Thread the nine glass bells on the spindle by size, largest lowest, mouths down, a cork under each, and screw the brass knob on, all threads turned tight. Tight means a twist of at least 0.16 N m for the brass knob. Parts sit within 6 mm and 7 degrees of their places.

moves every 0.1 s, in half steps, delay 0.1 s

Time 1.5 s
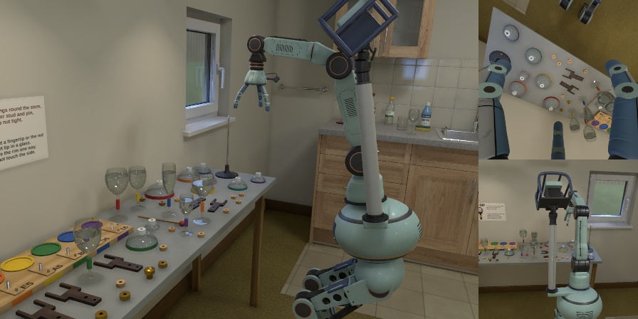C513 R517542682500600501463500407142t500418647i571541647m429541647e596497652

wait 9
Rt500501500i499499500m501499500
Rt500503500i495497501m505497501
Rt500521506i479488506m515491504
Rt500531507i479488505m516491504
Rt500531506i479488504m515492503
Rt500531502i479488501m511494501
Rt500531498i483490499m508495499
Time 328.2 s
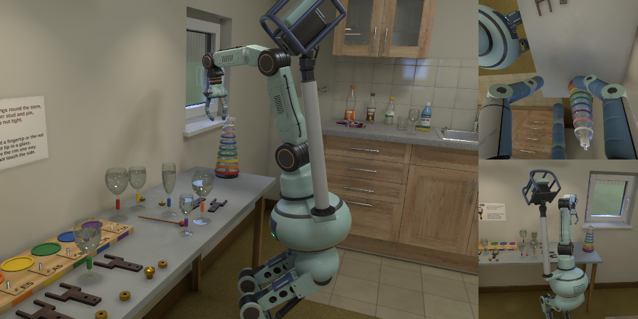C513 R479560709516599497448511585050t500467647i529516647m472516646e533496654

R480514398497488500500
R480516398497486500500
R480518398499484501500
R480520398499484501500
R478520397499484504500
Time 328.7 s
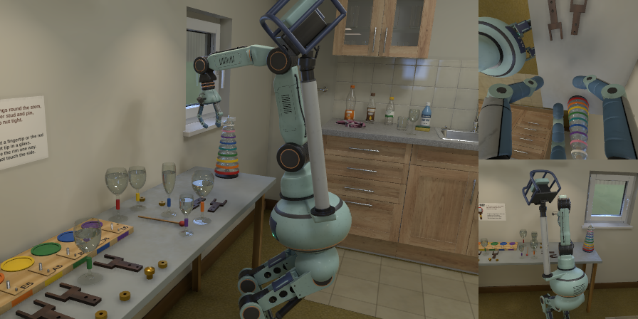C513 R473564682518598499438512577050t500467647i529516647m472516646e541494647

R478522400497482506500
R480524398497480506500
R478524400497480506500
R477526398499480507500
R478526400499480507500
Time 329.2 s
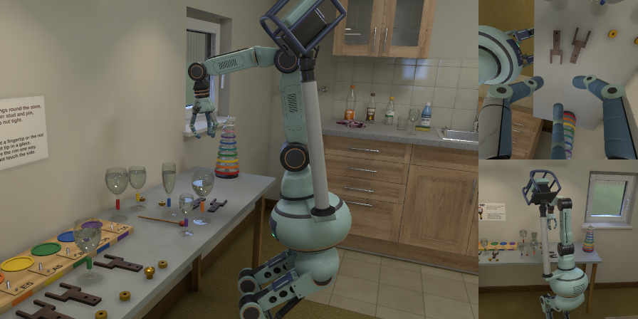C513 R468571654514599501425510565050t500467647i529516647m472516646e544493647

R480528398496478507500
R480530398496478507500
R480530398496478507500
R478530400497478506500
R478530400497478506500
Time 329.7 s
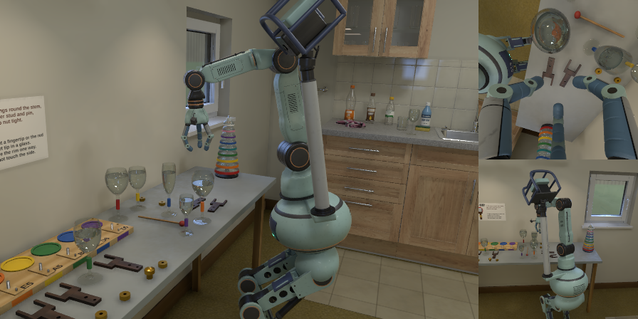C513 R462578627508600503413505549050t500467647i529516647m472516646e539494647

R480532401496478507500
R480532401496478507500
R480534401494478506500
R480534401494478506500
R480536401494478506500
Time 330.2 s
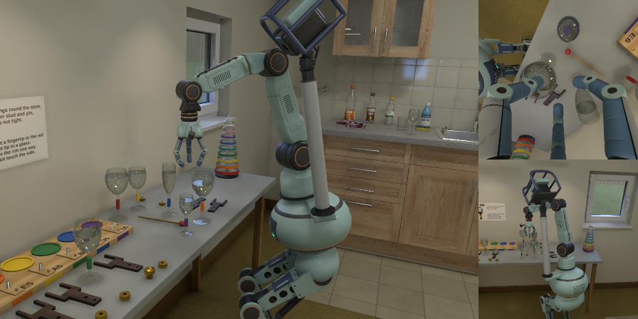C513 R457586600502600502405501530050t500467647i529516647m472516646e528498640

R480536401496476507500
R481536402496476507500
R483538401494476506500
R483538401494476506500
R483538404496478504500
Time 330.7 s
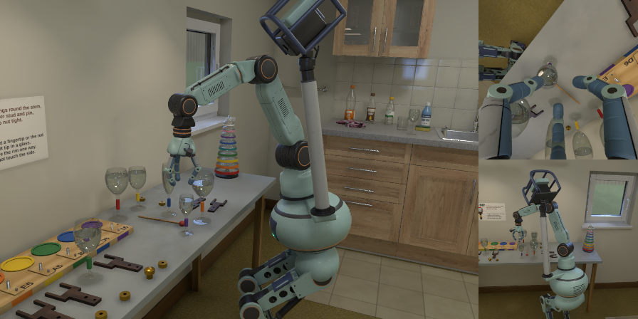C513 R452596573497600499400497509050t500467647i529516647m472516646e517505628

R484540405493478504500
R484542405493476504500
R484542405494476506500
R483542404494476506500
R486542404493476504500
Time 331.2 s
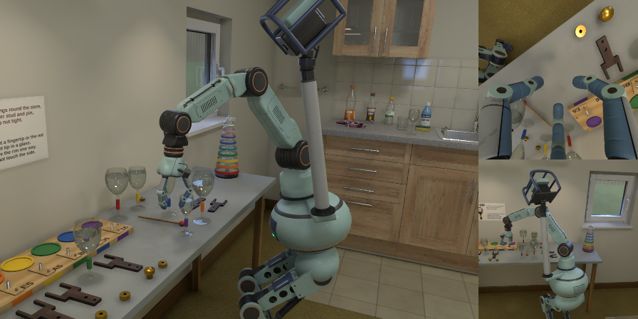C513 R448606547494600494401493487050t500467647i529516647m472516646e508516611

R486542404493474504500
R484542408494476503500
R486546407494476503500
R486544410493476504500
R488538424494480503500
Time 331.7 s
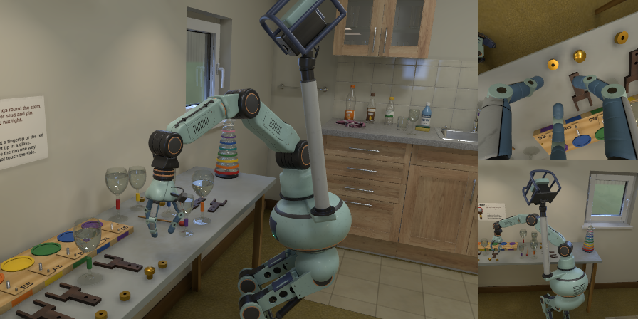C513 R444618521493599488407490466050t500467647i529516647m472516646e501534594

R491528443496484501500
R494516469496492501500
hold
hold
hold
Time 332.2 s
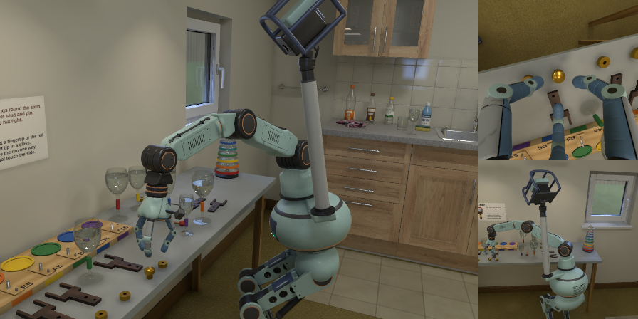C513 R443624508494599484411487455050t500467647i529516647m472516646e499548586

hold
hold
R497518497
R496536496
R494546494
